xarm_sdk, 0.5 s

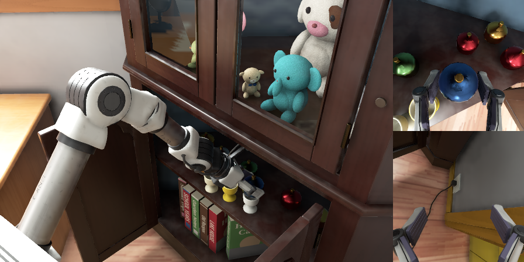R 488 -298 17, 58 39 -71, 80 -42 43, 96. L 677 295 103, 68 -20 -70, -28 -96 1, 58. Camera 154 -244 867, 42 67 -62, 84 -55 -2
right.set_servo_cartesian([488.5, -297.5, 16.6, 149.2, -33.8, 80.6])
right.set_gripper_position(850)
left.set_servo_cartesian([676.7, 295.1, 102.6, 179.4, -45.3, -15.5])
left.set_gripper_position(518)

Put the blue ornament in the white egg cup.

right.set_servo_cartesian([488.5, -297.6, 16.5, 149.2, -33.7, 80.7])
left.set_servo_cartesian([676.5, 297.5, 99.8, 179.5, -44.9, -15.0])
left.set_gripper_position(478)
